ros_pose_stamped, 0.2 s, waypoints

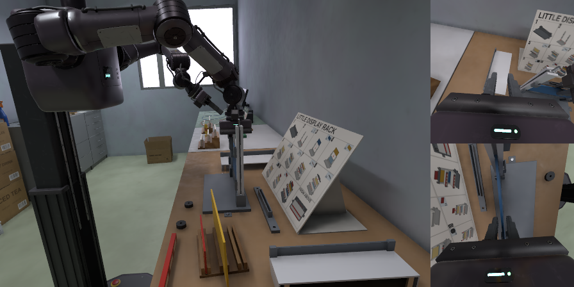R 540 -1 149, 0 -11 -99, -100 0 0, 18. L 497 230 274, 74 10 -67, 12 -99 -1, 24. Base. Camera 453 -821 416, 2 96 -26, 100 -3 -5
right_pose: {position: {x: 0.5404, y: -0.0011, z: 0.1489}, orientation: {x: 0.705, y: -0.707, z: 0.038, w: 0.041}}
right_gripper: {position: 0.0180}
left_pose: {position: {x: 0.4966, y: 0.2296, z: 0.2740}, orientation: {x: -0.911, y: -0.056, z: -0.407, w: 0.028}}
left_gripper: {position: 0.0236}
base: {forward: 0.0000, left: 0.0000, turn_left: 0.000}

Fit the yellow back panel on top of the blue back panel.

right_pose: {position: {x: 0.5396, y: -0.0018, z: 0.1566}, orientation: {x: 0.705, y: -0.707, z: 0.038, w: 0.041}}
left_pose: {position: {x: 0.4962, y: 0.2290, z: 0.2744}, orientation: {x: -0.911, y: -0.055, z: -0.407, w: 0.029}}
base: {forward: -0.0001, left: -0.0001, turn_left: -0.001}
